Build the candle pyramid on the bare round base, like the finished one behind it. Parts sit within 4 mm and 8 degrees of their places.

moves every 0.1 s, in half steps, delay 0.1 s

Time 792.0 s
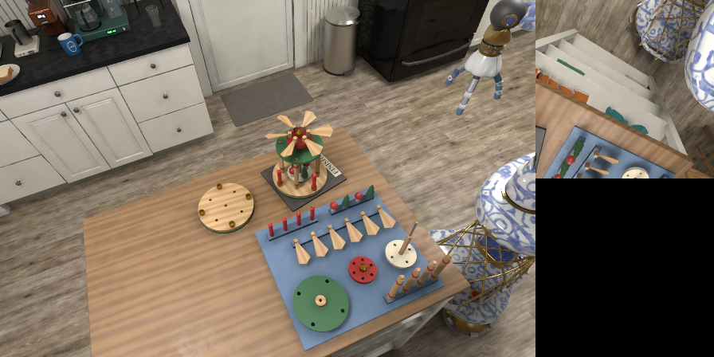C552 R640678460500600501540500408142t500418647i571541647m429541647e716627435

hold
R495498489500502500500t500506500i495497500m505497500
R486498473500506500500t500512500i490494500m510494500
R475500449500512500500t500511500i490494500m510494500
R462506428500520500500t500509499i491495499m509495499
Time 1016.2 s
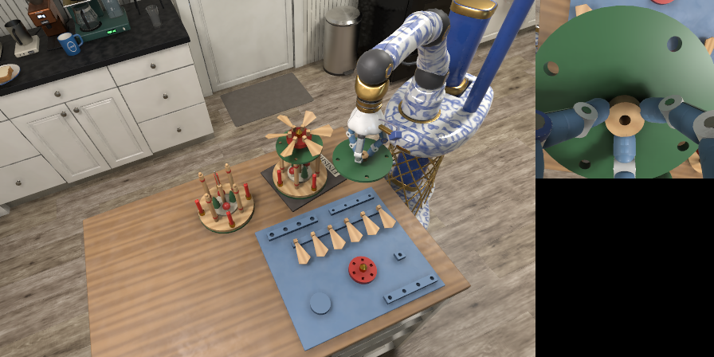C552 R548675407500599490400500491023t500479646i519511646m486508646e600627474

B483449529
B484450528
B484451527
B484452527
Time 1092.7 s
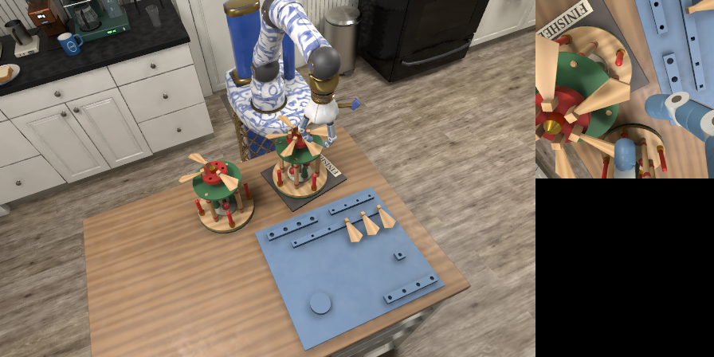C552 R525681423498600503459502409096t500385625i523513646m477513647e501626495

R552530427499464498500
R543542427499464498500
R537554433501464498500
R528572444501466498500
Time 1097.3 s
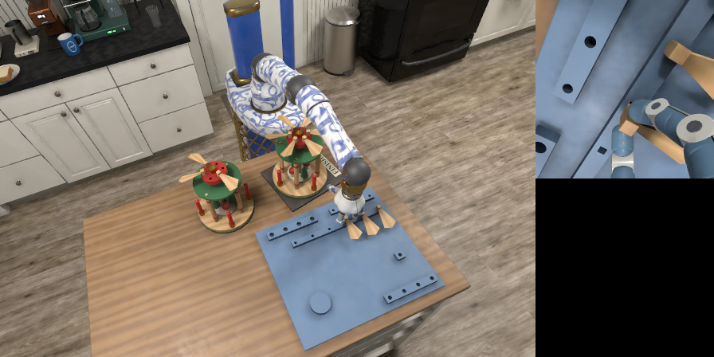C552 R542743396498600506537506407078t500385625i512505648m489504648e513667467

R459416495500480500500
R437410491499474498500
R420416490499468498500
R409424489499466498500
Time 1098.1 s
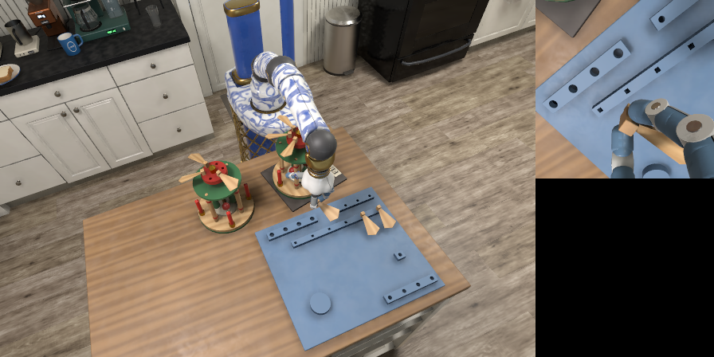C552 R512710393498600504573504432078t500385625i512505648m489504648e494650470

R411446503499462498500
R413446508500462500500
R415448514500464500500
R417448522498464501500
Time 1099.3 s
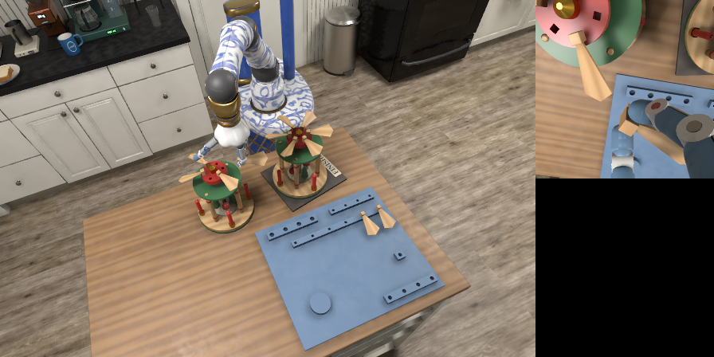C552 R460677411498600501600502505078t500385625i512505648m489504648e470628490

R434548546500472500500
R458576529500478500500
R481572514501486502500
R493550506501492502500
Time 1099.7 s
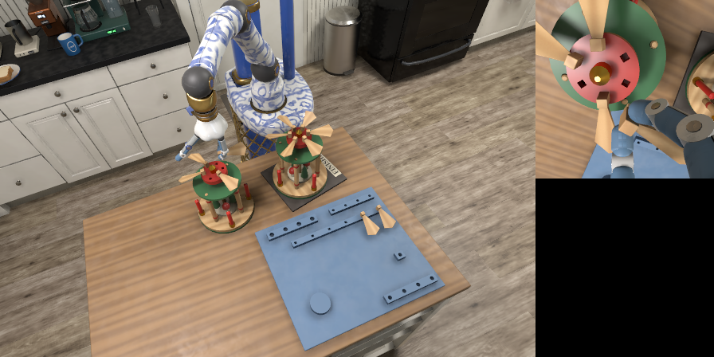C552 R446686421499600500597501526078t500385625i512505648m489504648e465622500

R499524502
R500508500
hold
hold
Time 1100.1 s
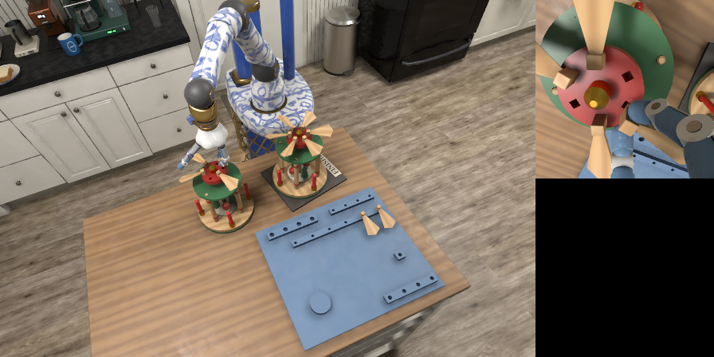C552 R445692422498600500596501529078t500385625i512505648m489504648e465622501

R499500498498500499500
R499502496492500494500
R499506496487498491500
R499508498491498492500
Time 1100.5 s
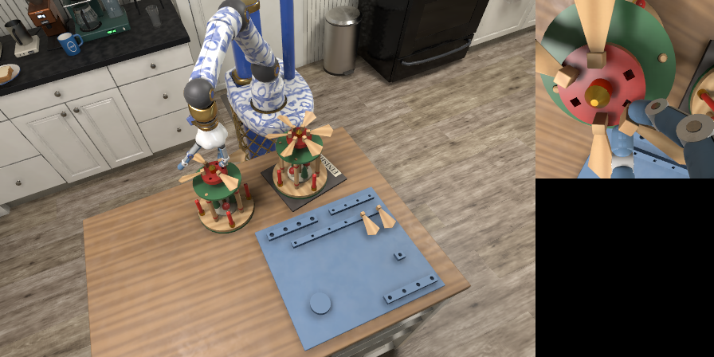C552 R445693421500600498596501529078t500385625i512505648m489504648e464622501

R499510498
R501510498
R500508500
R501508502
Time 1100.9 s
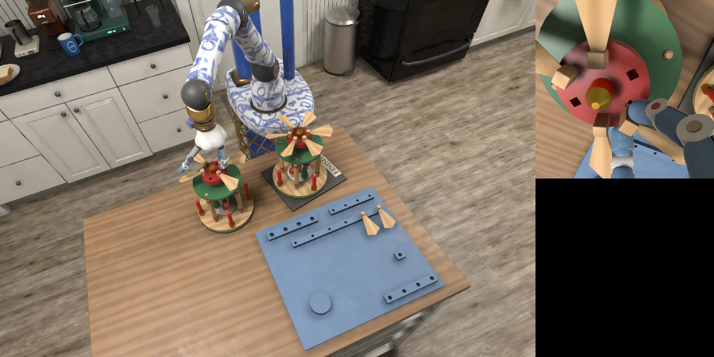C552 R445695421504600494595498530078t500385625i512505648m489504648e464621502

R500510500
R500510500
R500498500
hold
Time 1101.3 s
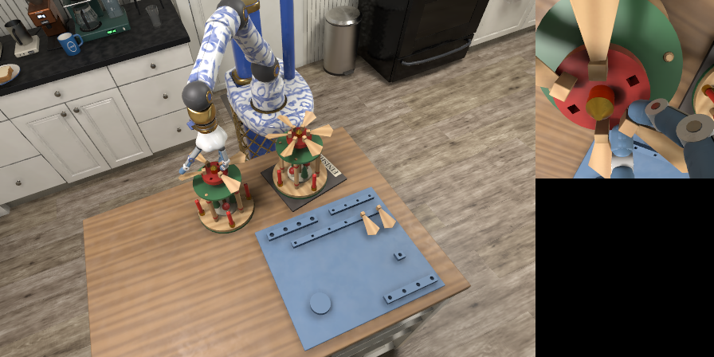C552 R445696421504600494595498530078t500385625i512505648m489504648e463621502

hold
hold
hold
hold
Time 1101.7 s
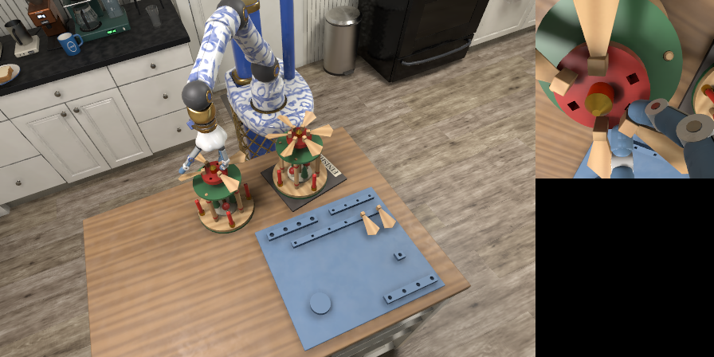C552 R445696421504600494595498530078t500385625i512505648m488504648e464621502

hold
R500502500
R500506500
R500508500
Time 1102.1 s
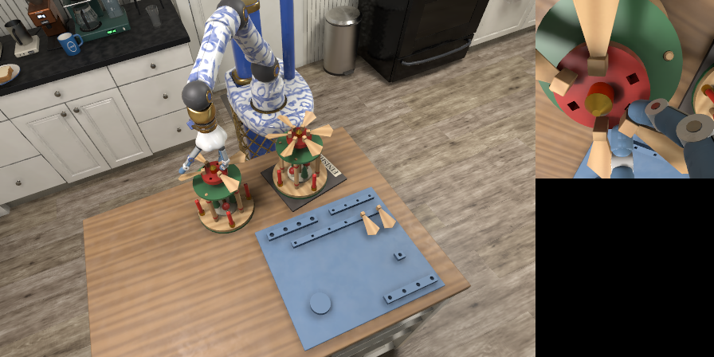C552 R445696421504600494595498530078t500385625i512505648m488504648e464621502

R500508500
R500508500
hold
hold
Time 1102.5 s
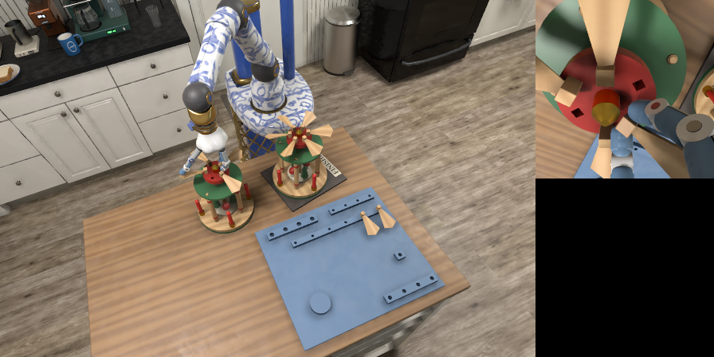C552 R445697421504600494595498530078t500385625i512505648m489504647e463621502

hold
Ri505503500m495503500
hold
Ri505503500
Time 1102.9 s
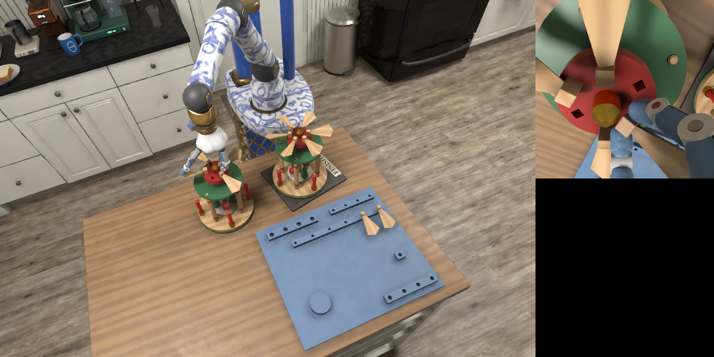C552 R445697421504600494595498530080t500385625i514506648m487504647e463621502

Ri505503499m495503499
Ri505504499m496504499
Ri505505499m496505499
Ri504504500m494506501
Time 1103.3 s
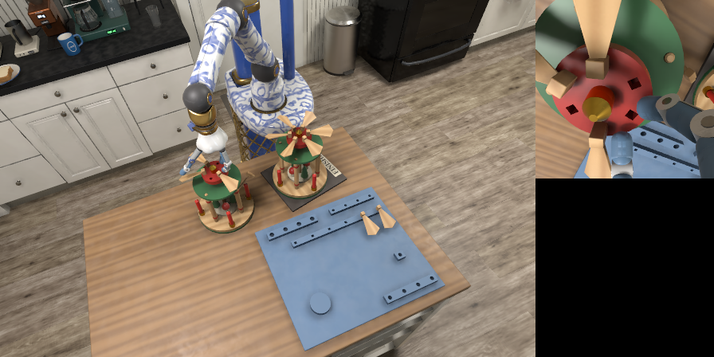C552 R445698421504600494595498530089t500385625i520509647m482508646e463621502

Rm496504500
hold
Ri501501500m499501500
hold
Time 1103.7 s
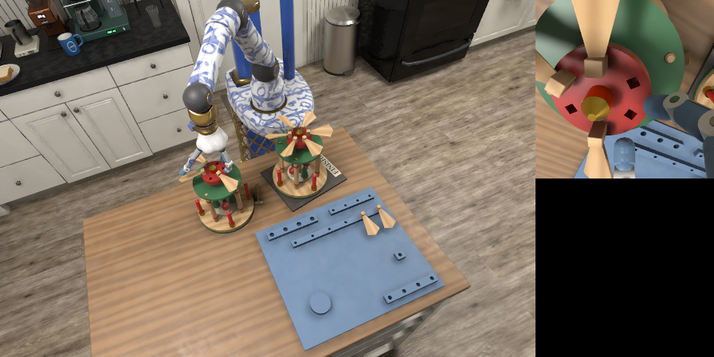C552 R445698421504600494595498530095t500385625i523512647m478513646e463621502

hold
Rt500499500
hold
R500494500
R498482501t500501501
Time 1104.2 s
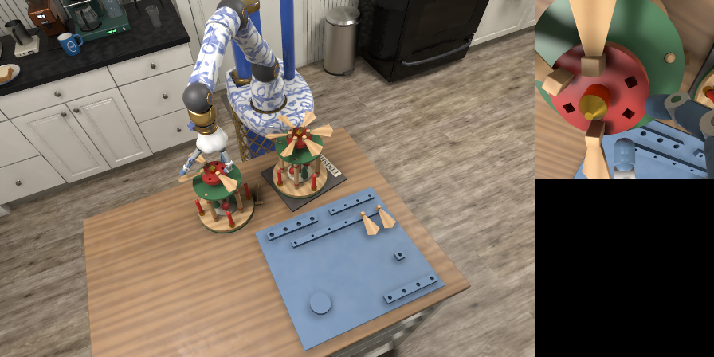C552 R445698421504600494595498530096t500385625i523513647m477513647e463621502

R500462500t500501501
R502438499
R505412496t500499500
R510392493
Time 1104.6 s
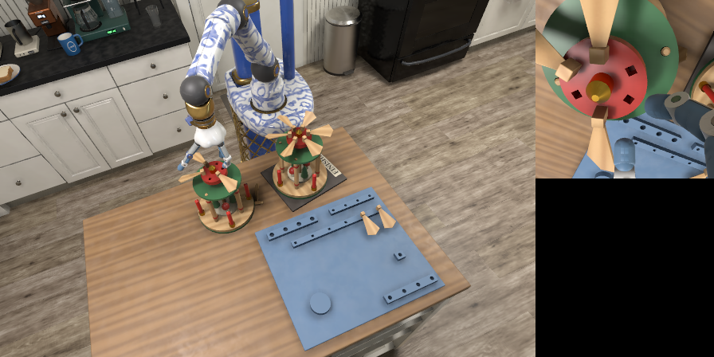C552 R445687421503600494595498530096t500386625i523513647m477513647e464621503

R527390486
R550398473t500501501
R574434460500504500500t500500501
R592484451501514498500
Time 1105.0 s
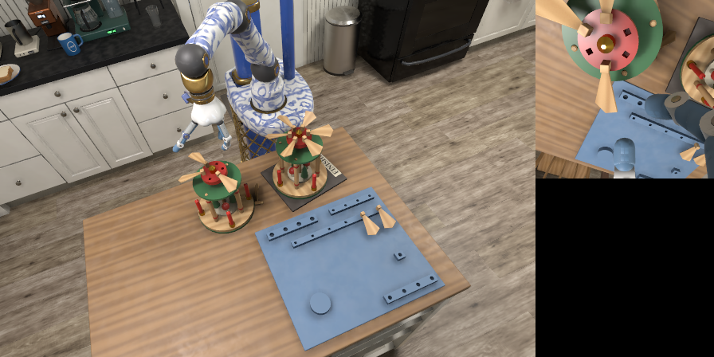C552 R450667418503600494595499530096t500385625i523513647m477513647e466623499

R599526446501524498500
R597554447501530498500t500501501
R593566454501534498500t500499500
R588570460501538498500
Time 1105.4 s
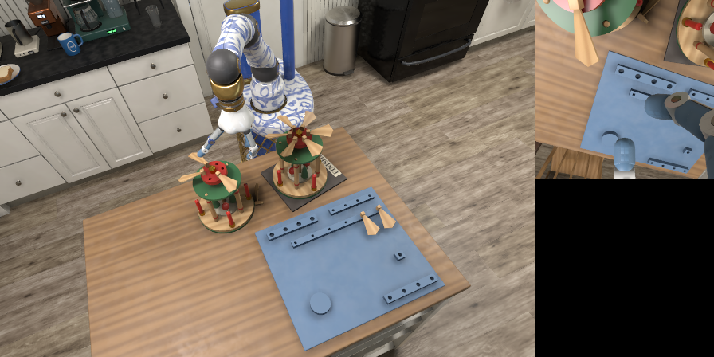C552 R470670406503600494599498514096t500386625i523513647m477513647e473629489

R582568468501538498500
R580566473501538498500
R579562477501538498500t500499499
R578562482501538498500t500499500
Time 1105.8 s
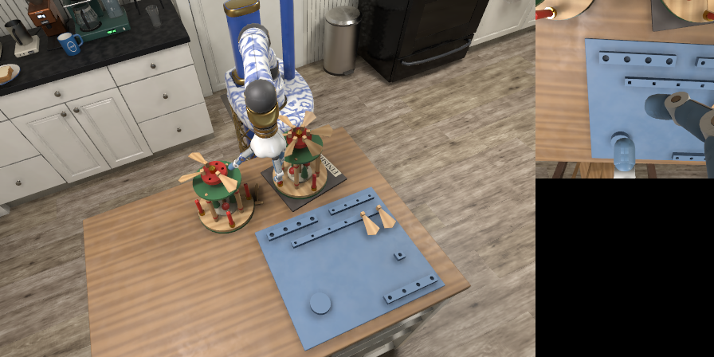C552 R490686398502600495598497483096t500385625i523513647m477513647e483634481

R578560488501538498500
R575560493501538498500
R576560497501538498500
R577558499499538498500
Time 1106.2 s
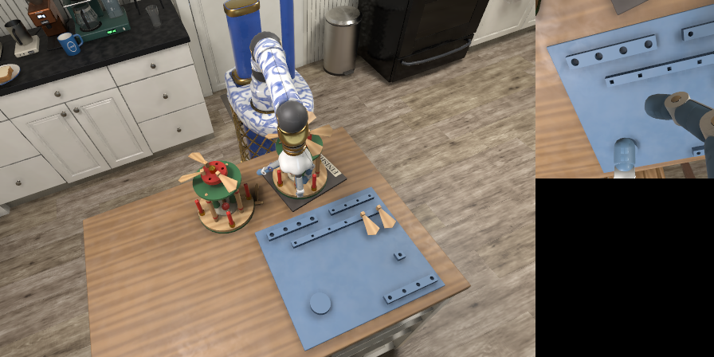C552 R507700396502600496590496456096t500385625i523513647m477513647e491639478

R578560503499538498500
R579560506501538498500
R580562510502538499500
R583562514502538499500
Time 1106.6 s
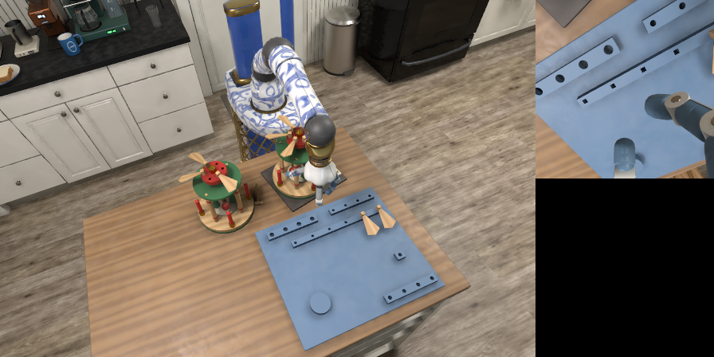C552 R522711396502600496576496435096t500385624i523513647m477513647e497642477

R588566516501538498500
R590570518501538498500
R590574518499536498500
R586574517499532498500
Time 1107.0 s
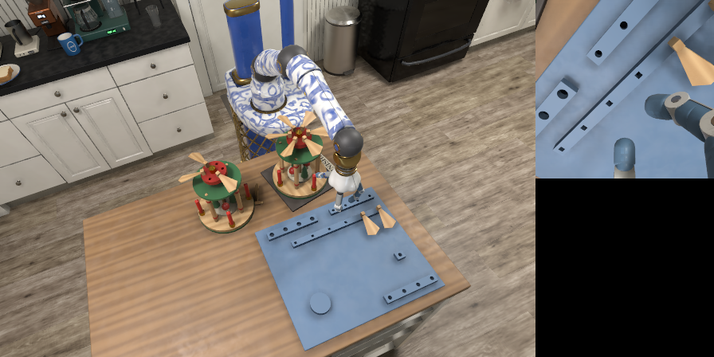C552 R540725399501600496554496416096t500385624i523513647m477513647e508648475

R570564513501524498500
R546550508500516500500
R523530506500508500500
R509512504499504498500
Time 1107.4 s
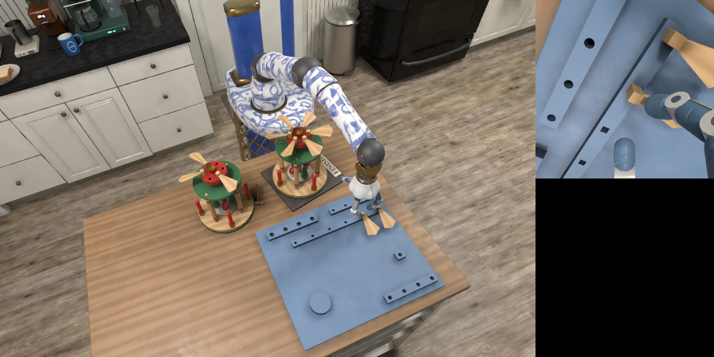C552 R555740401501600496538496407096t500385624i523513647m477513647e518657474

hold
hold
hold
R498512501500498500500
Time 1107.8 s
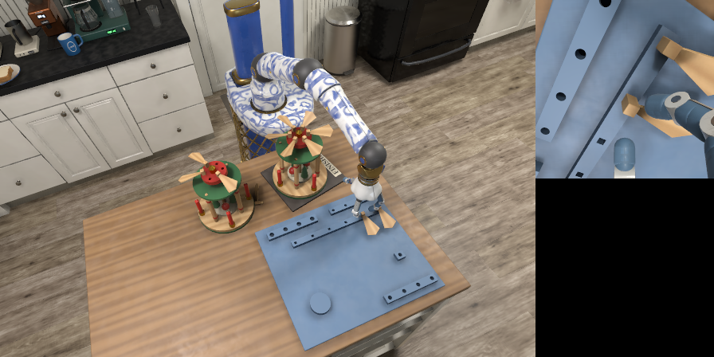C552 R557741402501600496536496407096t500385624i523513647m477513647e519658474

R498526501
R498532501
R498528501
R498516501
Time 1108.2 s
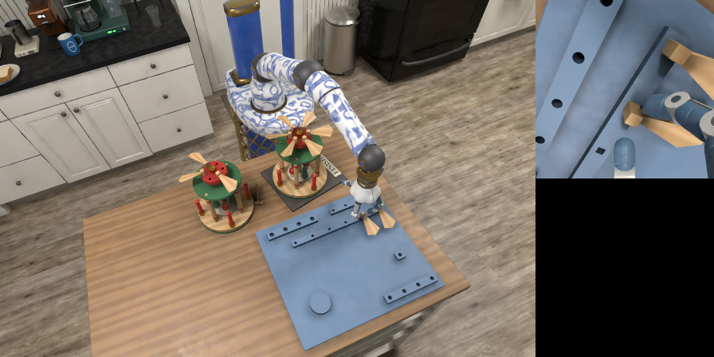C552 R556746402501600496537496407096t500385624i523513647m477513647e519660473

R500506500
hold
hold
Ri494497500m505497501
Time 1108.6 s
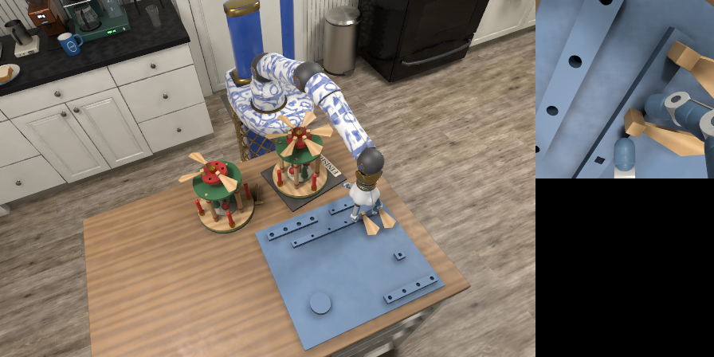C552 R556748402501600496537496407096t500385624i523513647m477513647e519660473

Ri495497501
Ri495497501m505497501
Ri494497501m506497500
Ri493496499m507496499
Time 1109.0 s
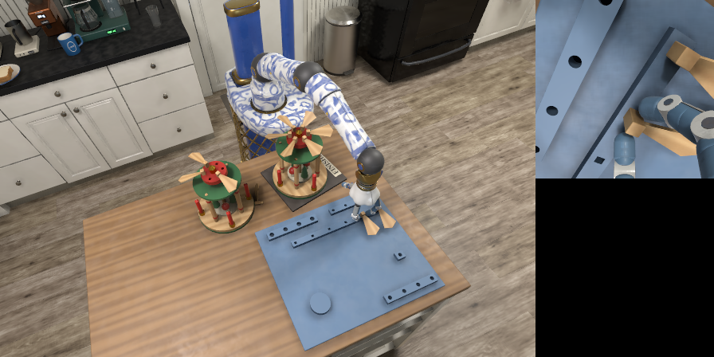C552 R556748402501600496537496407089t500385624i518510648m482510648e519660473

Ri492496498m508496498
Ri491495497m508495498
Ri491495497m508495497
Rm508496497
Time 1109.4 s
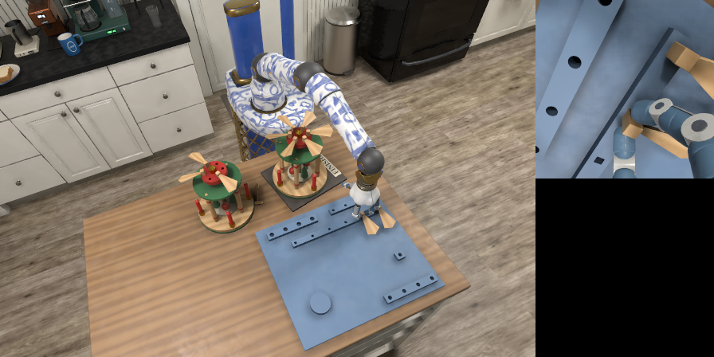C552 R556748402501600496537496407080t500385624i513507647m488506647e519660473

Rm509497496
Ri492498497m509498497
hold
hold
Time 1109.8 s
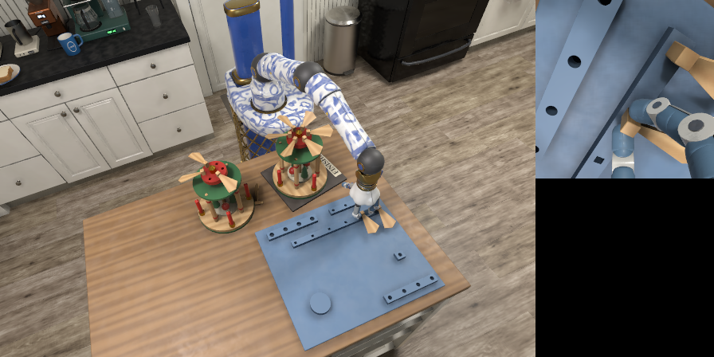C552 R556748402501600496537496407078t500385624i513505648m490504647e519660473

R499494502
R499486502
R500476500
R500466500
R500450500
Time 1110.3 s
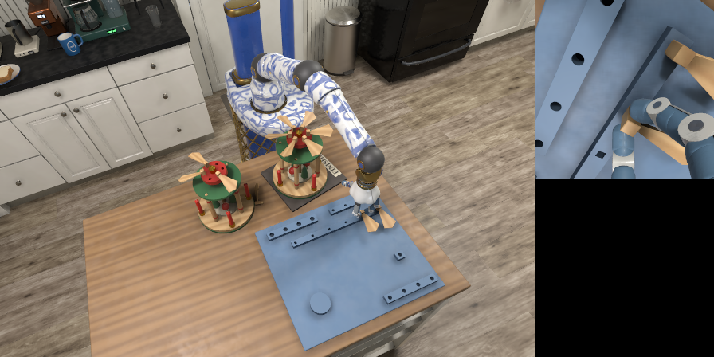C552 R556745402501600496537496407078t500385624i513505648m490504647e519659473

R498428501500504500500
R497406503499508498500
R495392504499508498500
R490382503500510500500
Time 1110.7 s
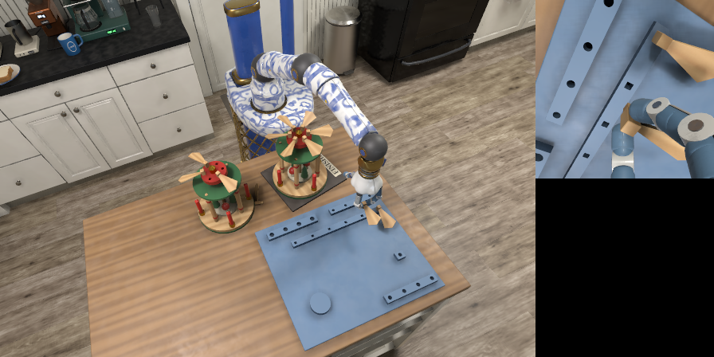C552 R556728402502600496533495406078t500385624i513505648m490504647e517652477

R488382503500510500500
R483382507500512500500
R476384511500512500500
R465388514500512500500
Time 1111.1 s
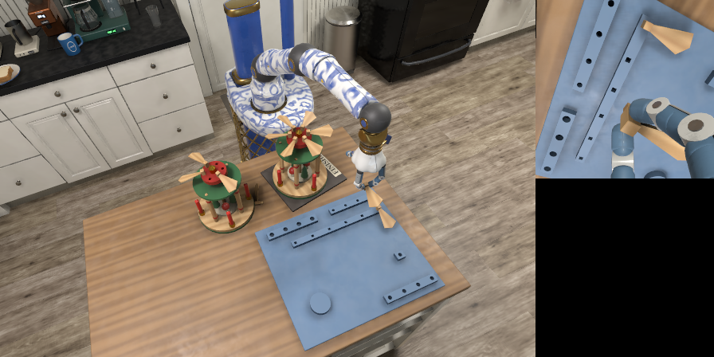C552 R554705403502600495527495404078t500385624i513505648m490504647e515648479

R451398518502512499500
R428422525502514499500
R408450533499514498500
R395476539499514498500
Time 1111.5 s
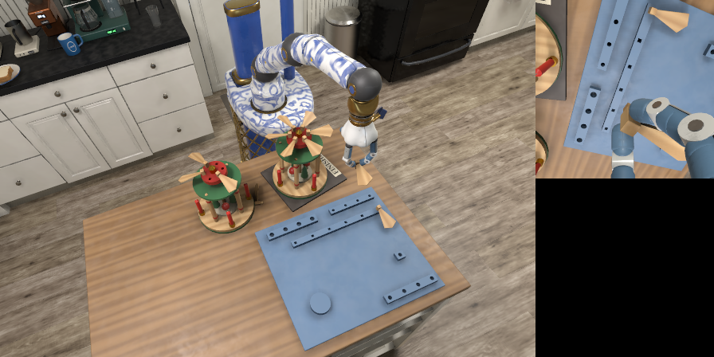C552 R543684407502600495517494402078t500385624i513505648m490504647e509639483

R388492538500516500500
R386502531500516500500
R385502527500514500500
R381502522502514499500
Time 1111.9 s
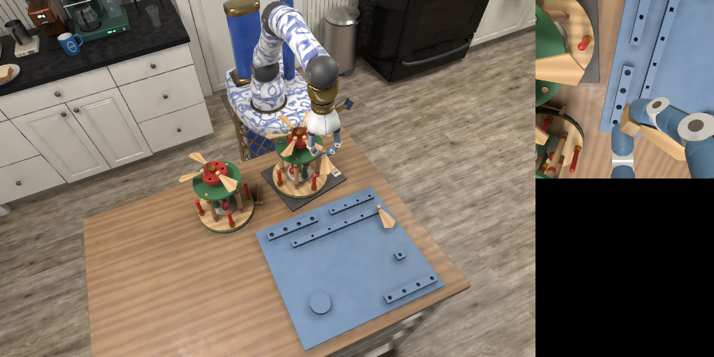C552 R520681415503600493506493400078t500385624i513505648m490504647e496623498

R382502515502514499500
R382502509500514500500
R381502507500514500500
R382502501500514500500
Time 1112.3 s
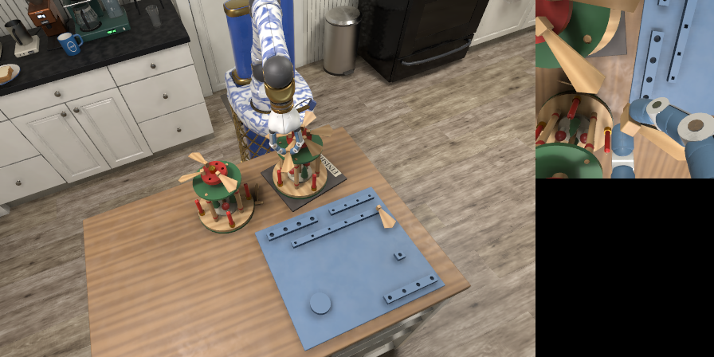C552 R494682419504600493496493400078t500385624i513505648m490504647e487618505

R381502493500514500500
R382502488500512500500
R381502484500512500500
R382504480500512500500
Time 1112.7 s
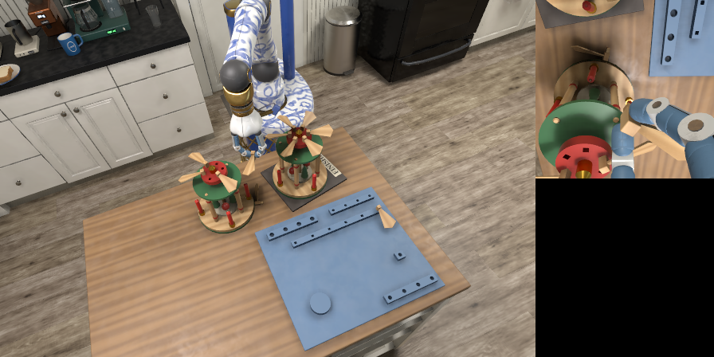C552 R466682418504600493485494401078t500385624i513505648m490504647e479620502

R385510477500510500500
R396526478500508500500
R411540482498508501500
R445544489498506501500
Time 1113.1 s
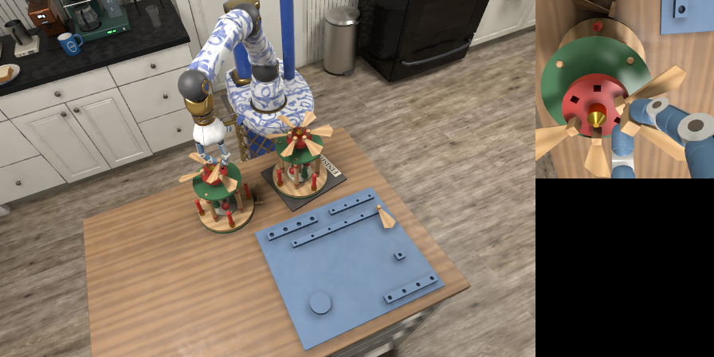C552 R444685415505600493478494403078t500385624i513505648m490504647e472624495

R476538495498504501500
R494522500
R498506501
hold
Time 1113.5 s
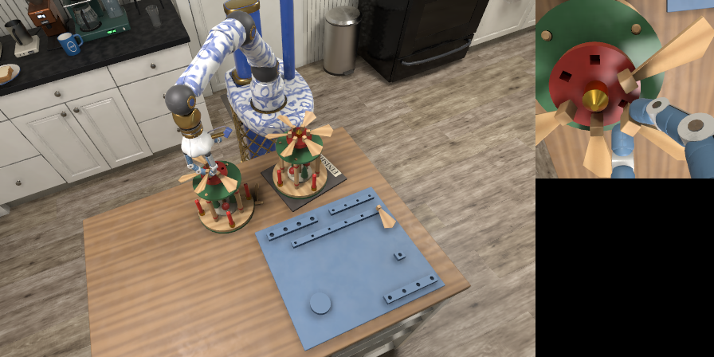C552 R437693413505600492475494403078t500385624i513505648m490504647e469627492

hold
R500500500502500501500
R498504499509498504500
R495508497516496506500
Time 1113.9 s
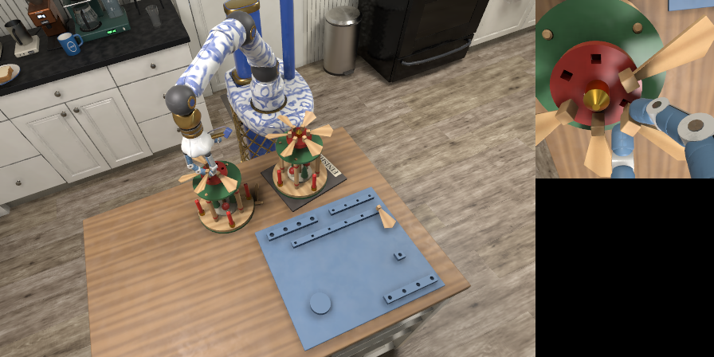C552 R436693413504600493475495403078t500385624i513505648m490504647e469627492

R496510495514498506500
R498510499
R501510502
R501508502
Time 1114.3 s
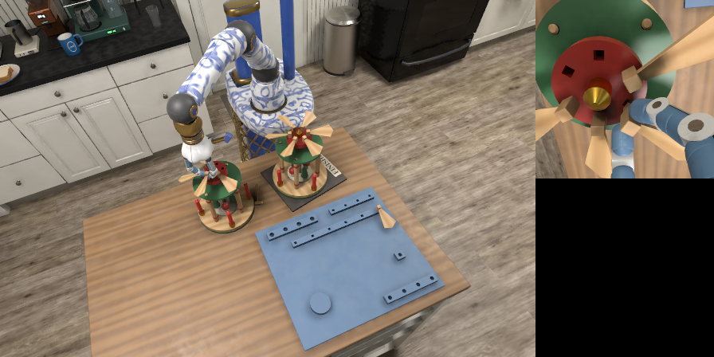C552 R436695413501600501477501403078t500385624i513505648m490504647e469631487

R502508499
R502510499
R500510500
R500510500
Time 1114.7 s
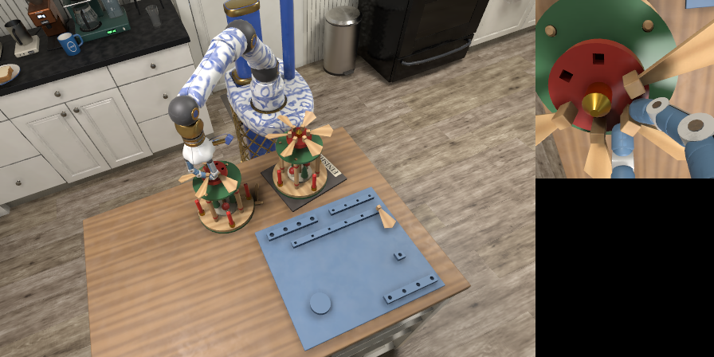C552 R436697413501600501477501403078t500385624i513505648m490504647e469631487

R500508500
hold
hold
Ri495500498m504500498
Ri505503500m495503500
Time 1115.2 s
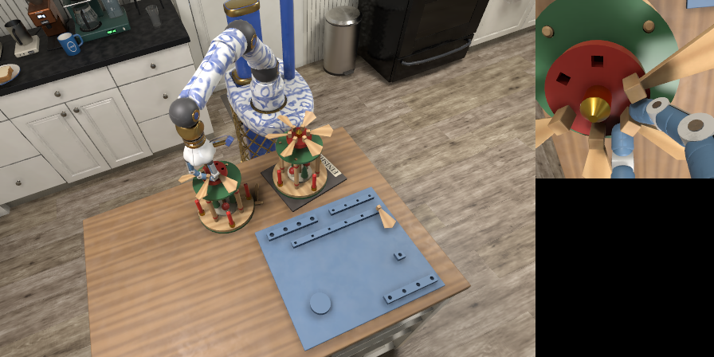C552 R436698413501600501477501403078t500385624i513505648m490504647e469631487

hold
Ri505503500m495503500
Ri505503499m495503499
Ri505504499m495504499
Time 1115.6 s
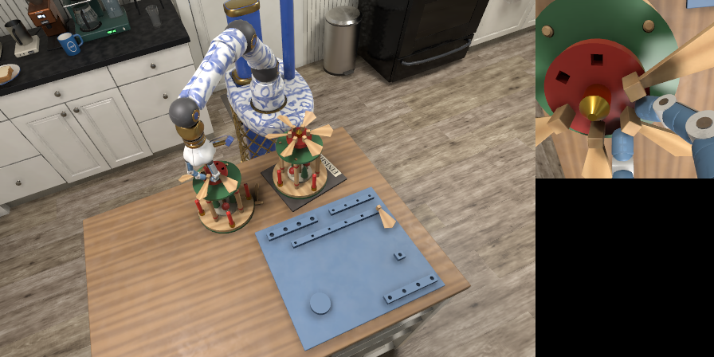C552 R436698413501600501477501403086t500385624i519508648m484507647e469631487

Ri505505499m495504499
Ri503504500m494505501
hold
hold
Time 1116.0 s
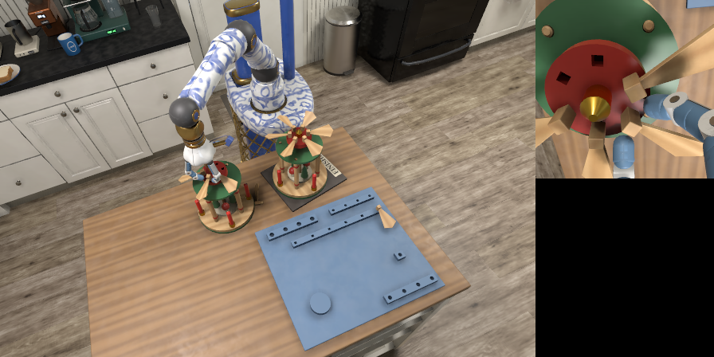C552 R436698413501600501477501403095t500385624i523513647m478512647e469631487

R500488500m499501500
R502474499
R515456500500496500500
R537444500500492500500
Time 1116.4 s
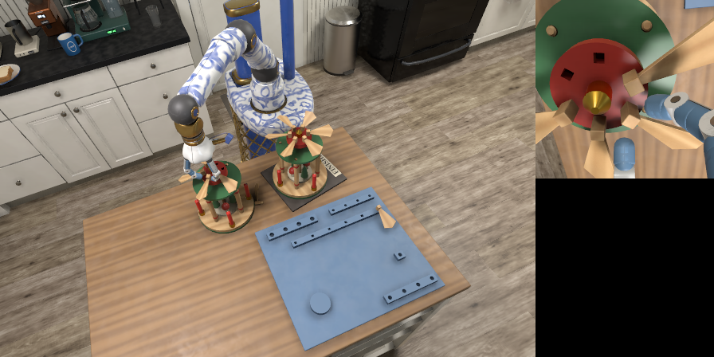C552 R436695413501600501477501403096t500385624i523513647m477513647e469631487

R570444498500490500500
R597452497500488500500
R613464496498486499500
R618474497498484499500
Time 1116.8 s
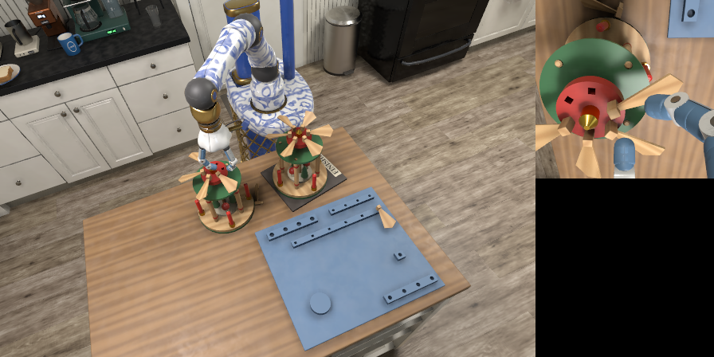C552 R456683412500600500486500401096t500385624i523513647m477513647e477627490

R618480497499482498500
R620484497500482500500
R619488495498482501500
R620490497498480499500
